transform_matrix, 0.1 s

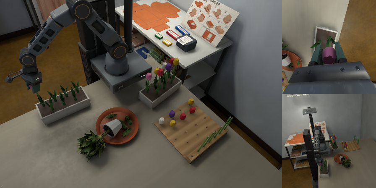R 14 -486 229, 8 -24 -97, -94 -34 1, 34. Base. Camera 895 -476 1058, -49 41 -77, 59 81 5
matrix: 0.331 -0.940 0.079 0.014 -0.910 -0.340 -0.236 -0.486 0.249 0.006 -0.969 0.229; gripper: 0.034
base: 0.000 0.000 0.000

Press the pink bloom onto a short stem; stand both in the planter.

matrix: 0.331 -0.940 0.080 0.013 -0.911 -0.340 -0.235 -0.486 0.248 0.005 -0.969 0.211; gripper: 0.028
